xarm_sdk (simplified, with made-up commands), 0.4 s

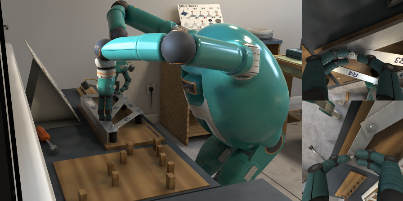R 380 -198 56, 1 0 -100, 87 49 0, 16, tips 0 -17 130, 12 16 131, -12 16 131. L 510 83 55, 0 -1 -100, -43 -90 1, 17, tips 0 18 129, 12 -16 131, -12 -16 130. Base. Camera 830 1262 504, -36 -88 -30, -93 37 1
right.set_servo_cartesian([380.5, -197.8, 55.9, 179.8, 0.3, 119.6])
right.set_gripper_position(111)
right.move_thumb(0.0, -17.5, 129.5)
right.move_index(11.5, 15.7, 130.6)
right.move_middle(-11.5, 16.4, 130.9)
left.set_servo_cartesian([509.7, 83.0, 55.5, 179.7, -0.1, -25.2])
left.set_gripper_position(113)
left.move_thumb(0.0, 17.6, 129.1)
left.move_index(11.5, -16.4, 130.7)
left.move_middle(-11.5, -16.1, 130.5)
base.move(0.0, 0.0, 0.0)

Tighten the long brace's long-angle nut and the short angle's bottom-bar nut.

right.set_servo_cartesian([378.3, -201.9, 55.8, 180.4, 0.2, 169.4])
right.set_gripper_position(113)
right.move_thumb(0.0, -18.2, 129.5)
right.move_index(11.5, 15.4, 130.8)
right.move_middle(-11.5, 16.8, 130.8)
left.set_servo_cartesian([510.6, 79.0, 55.8, 179.9, 0.3, 24.6])
left.move_thumb(0.0, 17.5, 129.1)
left.move_index(11.5, -17.0, 131.3)
left.move_middle(-11.5, -16.4, 130.6)
base.move(0.0, 0.1, 0.0)
